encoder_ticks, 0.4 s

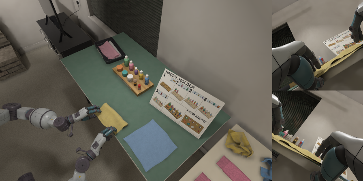R joints 53 30 -31 116 -31 -35 59, 819 -108 4, 84 14 -53, 52 9 85, 50, tips 21 22 153, 30 93 155, 6 93 155. L joints 70 42 -55 116 -38 -47 84, 823 88 5, 84 -15 -53, -52 10 -85, 26, tips 21 -33 153, 30 -81 154, 6 -77 154. Torso joints 279. Base. Camera 690 -558 1054, 37 48 -80, 79 -61 -1
2646,2389,1698,3372,1701,1649,2724,50,21,22,153,30,93,155,6,93,155,2843,2527,1420,3363,1610,1508,3000,26,21,-33,153,30,-81,154,6,-77,154,279,0,0,2048

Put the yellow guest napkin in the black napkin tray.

2646,2389,1698,3372,1701,1649,2724,50,21,23,153,30,93,154,6,93,155,2842,2528,1420,3368,1611,1505,2997,12,21,-41,153,30,-74,154,6,-69,154,279,0,0,2048
